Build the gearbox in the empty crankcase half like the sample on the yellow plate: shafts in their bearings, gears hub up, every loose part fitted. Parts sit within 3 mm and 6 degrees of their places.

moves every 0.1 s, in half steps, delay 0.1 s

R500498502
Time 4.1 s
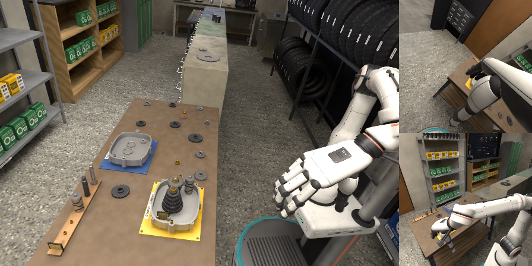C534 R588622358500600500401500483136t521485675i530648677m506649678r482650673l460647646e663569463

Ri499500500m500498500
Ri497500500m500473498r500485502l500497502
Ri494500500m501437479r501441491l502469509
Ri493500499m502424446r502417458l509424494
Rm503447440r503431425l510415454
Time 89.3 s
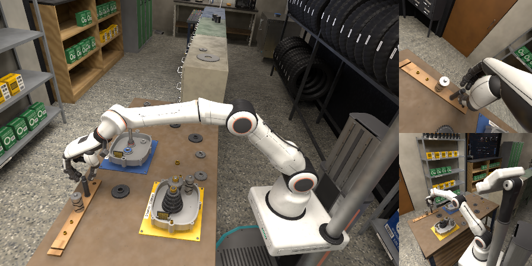C534 R407680424497600500400497496026t521543676i533589678m509590678r486557594l469556585e546601431

R504534500
R504526500
R502518500
R502516500
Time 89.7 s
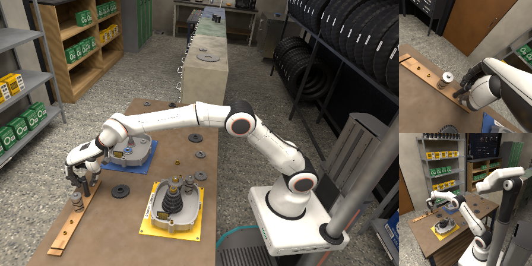C534 R408687424496600500400496496026t521543676i533589678m509590678r486557594l469556585e545602431

R502508500
hold
hold
hold
Rt500502500i500498500m500497500
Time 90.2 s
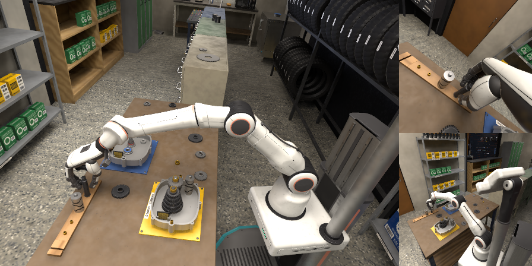C534 R408688424496600500400496496026t521543676i533589678m509590678r486557594l469556585e545602431

Rt500504500i500495500m500495500
Rt500504500
Rt500504500i500495500m500495500
Rt500504500i500495500m500495500
Rt500504500i500499500m500495500
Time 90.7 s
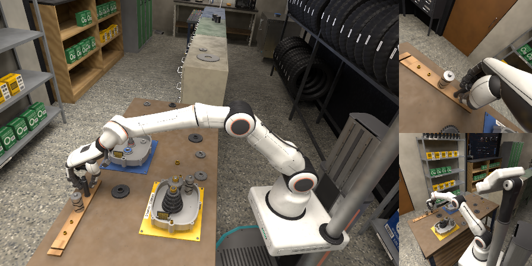C534 R408688424496600500400496496015t522548676i534584678m509584678r486557594l469556585e545602431

Rt500499500i500501500m500495500
Rt500504499i499497499m500498499r500500499
Rt501511497i499492498m500496497r500500496l501500497
Ri499493498l501501496
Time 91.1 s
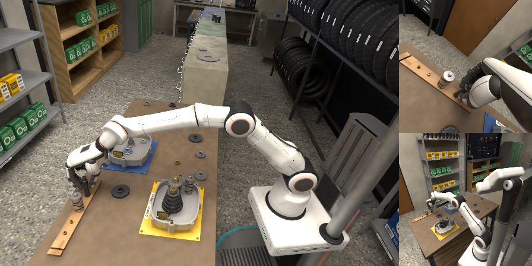C534 R408688424496600500400496496012t522548677i533583678m509581678r486557594l469556584e545602431

Rt501512496i499493498m500495497r500500496
Rt501513496r500500496l501501496
Rt501514496i498492498m500494498r500500496
Ri498491497r500501496l500501497
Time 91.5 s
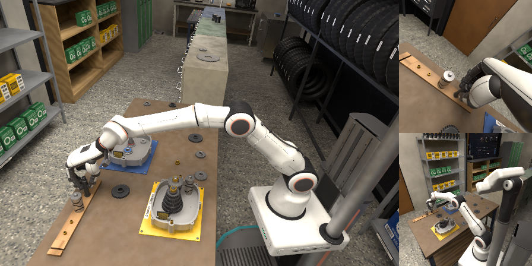C534 R408688424496600500400496496010t522550676i534582678m509581677r486557588l470557579e545602431

Rr500501496l500501497
Rt501515495m499493497r499501496l500501497
R502490500r499501496l500501497
R502478500t501516495l500501497
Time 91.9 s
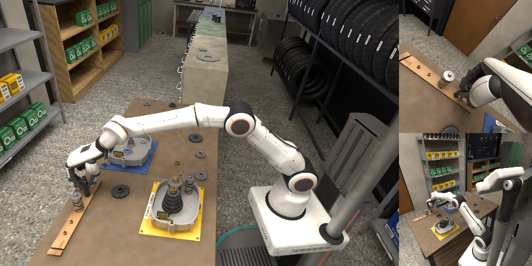C534 R408688424496600500400496496010t522550676i534582678m508580678r486558583l469558575e545602431

R502466502t501517495i498490497m500493497r500502498
R504458508500498500500t502519493i498489496m500492496r500502498
R508456520500496500500t502519494l500500499
R514456532500494500500r499502499
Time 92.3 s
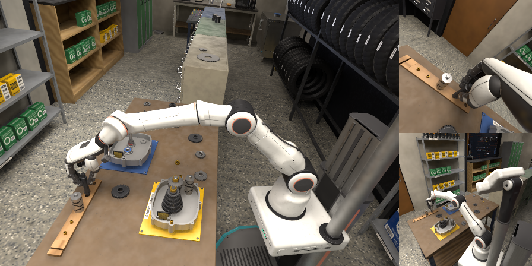C534 R408682425496600500400496495009t522551676i534582678m508580678r486560580l469559573e547600432

R518456548500492500500
R522458560500490500500
R526464568498488500500
R528466576498486500500
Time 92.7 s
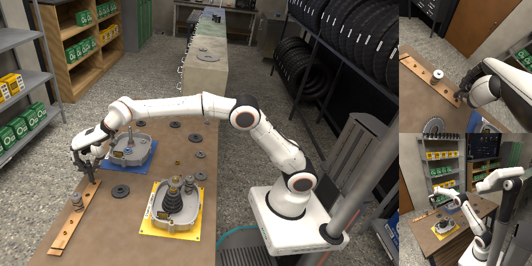C534 R412673436496600500401496489009t522551676i534582678m508580677r485561580l468559572e551596437

R530466588500484498500
R535468596500484498500
R537474600498484500500
R537480602498482500500
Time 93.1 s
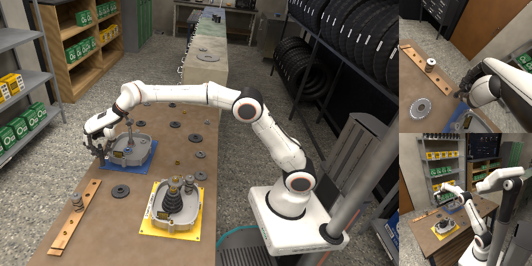C534 R419667456496600499403496477009t522551676i534582678m508580677r485561580l468559572e554594446

R537488604500482498500
R537496602500482498500
R537508600498484498500
R535522596498484498500
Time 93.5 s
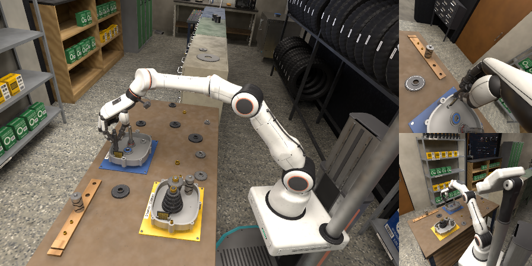C534 R426665479495600499407495463009t522551676i534582678m508580677r485561580l468559572e554598458

R526542572500488498500
R518552546500492498500
R510534520
hold
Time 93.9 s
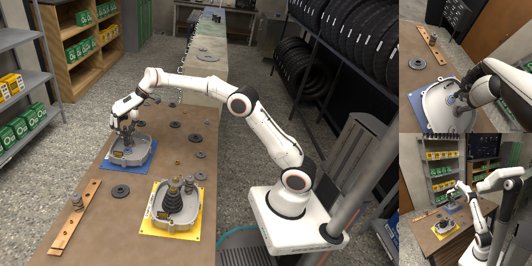C534 R431675493496600498410496456009t522551676i534582678m508580677r485561580l468559572e552603464

hold
hold
hold
hold
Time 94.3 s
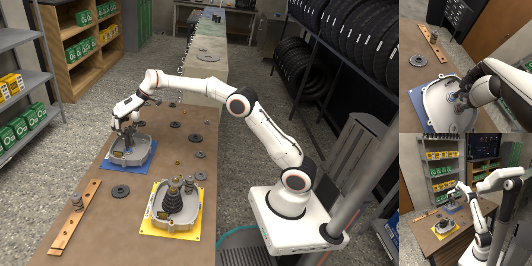C534 R431675493497600498410496456009t522551676i534582678m508580677r485561580l468559572e552603464

hold
R502496496
hold
R502496496
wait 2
